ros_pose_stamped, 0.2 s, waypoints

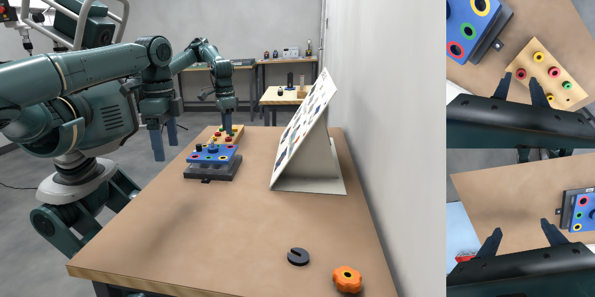R 359 -193 164, -1 0 -100, -10 99 0, 81. L 393 207 79, 1 0 -100, -50 87 -1, 38. Base. Camera 658 -741 395, -27 89 -37, 96 26 -7
right_pose: {position: {x: 0.3587, y: -0.1928, z: 0.1643}, orientation: {x: 0.052, y: -0.999, z: 0.000, w: 0.004}}
right_gripper: {position: 0.0810}
left_pose: {position: {x: 0.3926, y: 0.2072, z: 0.0793}, orientation: {x: -0.258, y: 0.966, z: -0.003, w: 0.004}}
left_gripper: {position: 0.0379}
base: {forward: 0.0000, left: 0.0000, turn_left: 0.000}

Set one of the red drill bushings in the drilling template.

right_pose: {position: {x: 0.3588, y: -0.1930, z: 0.1645}, orientation: {x: 0.052, y: -0.999, z: 0.000, w: 0.004}}
left_pose: {position: {x: 0.3943, y: 0.2099, z: 0.0733}, orientation: {x: -0.259, y: 0.966, z: -0.002, w: 0.007}}
base: {forward: 0.0000, left: -0.0001, turn_left: 0.000}
